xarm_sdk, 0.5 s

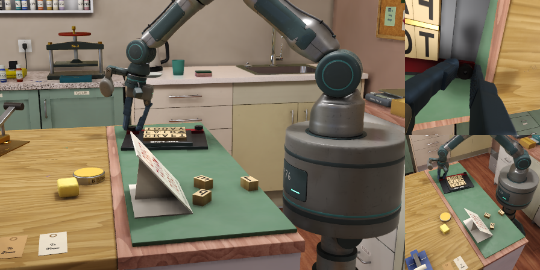R 577 -376 45, 19 -7 -98, 93 -31 20, 26. Base. Camera 817 1267 429, -28 -93 -24, -96 29 0
arm.set_servo_cartesian([577.5, -375.5, 45.0, 168.2, 0.3, 71.3])
arm.set_gripper_position(242)
base.move(0.0, 0.0, 0.0)

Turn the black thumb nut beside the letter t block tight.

arm.set_servo_cartesian([575.6, -379.4, 44.5, 167.7, 0.3, 51.4])
arm.set_gripper_position(152)
base.move(0.0, -0.1, 0.0)
